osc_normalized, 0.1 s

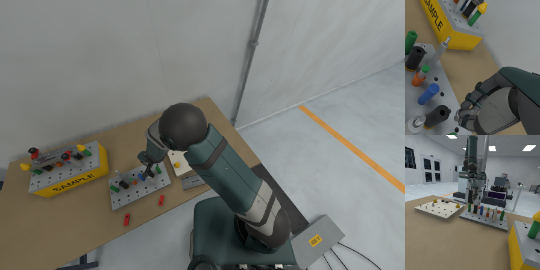R 360 466 149, 0 -1 -100, 56 83 0, 6, tips 15 35 124, 24 56 125, 7 55 125. Base. Head 0 54. Camera 13 174 898, 59 0 -81, 0 -100 0

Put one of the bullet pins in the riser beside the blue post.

[-0.017, 0.021, -0.031, 0.000, -0.003, 0.010, 1.00, 0.000, 0.000, 0.000, 0.000, 0.000, 0.000, 0.000, 0.000, 0.000, 0.000, 0.000, 0.000, 0.000, 0.000]
